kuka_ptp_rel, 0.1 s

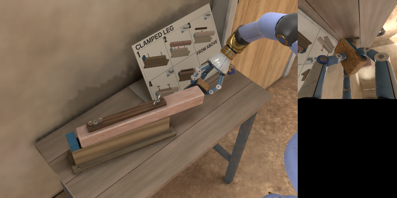R joints -4 59 -26 86 -101 -75 -8, 615 63 135, 16 75 -65, -64 57 51, 41, tips 0 -13 145, 33 16 145, -32 16 146. Torso joints 583. Base. Camera 76 852 1153, 47 -45 -76, -70 -71 -1

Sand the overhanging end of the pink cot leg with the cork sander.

PTP_REL {A1 -0.13, A2 -1.98, A3 -0.50, A4 2.04, A5 -0.65, A6 -0.42, A7 -0.33}
GRIP(25.8)
